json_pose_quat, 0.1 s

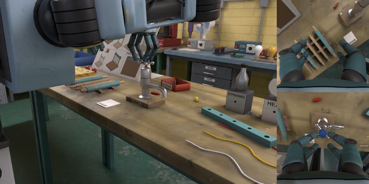R 428 -41 1041, 0 0 -100, 11 -99 0, 25, tips 18 -21 131, 19 21 131, -19 21 131, -19 -20 131. L 403 210 1049, 32 -25 -91, -62 -79 0, 81, tips 18 48 131, 19 -48 131, -19 -48 131, -19 48 131. Base. Camera -170 -652 1174, 65 69 -30, 73 -68 1
{"right": {"position": [0.428, -0.041, 1.041], "rotation": [0.002, -0.999, -0.054, -0.002], "gripper": 0.025, "thumb": [0.018, -0.021, 0.131], "index": [0.019, 0.021, 0.131], "middle": [-0.019, 0.021, 0.131], "ring": [-0.019, -0.020, 0.131]}, "left": {"position": [0.403, 0.210, 1.049], "rotation": [0.070, 0.925, -0.318, 0.196], "gripper": 0.081, "thumb": [0.018, 0.048, 0.131], "index": [0.019, -0.048, 0.131], "middle": [-0.019, -0.048, 0.131], "ring": [-0.019, 0.048, 0.131]}, "base": [0.000, 0.000, 0.000]}

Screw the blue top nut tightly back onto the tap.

{"right": {"position": [0.433, -0.052, 1.041], "rotation": [-0.002, -0.925, -0.381, -0.001], "thumb": [0.019, -0.020, 0.131], "index": [0.019, 0.020, 0.131]}, "left": {"rotation": [0.069, 0.925, -0.318, 0.196], "thumb": [0.018, 0.049, 0.131], "index": [0.019, -0.049, 0.131], "middle": [-0.019, -0.049, 0.131]}}
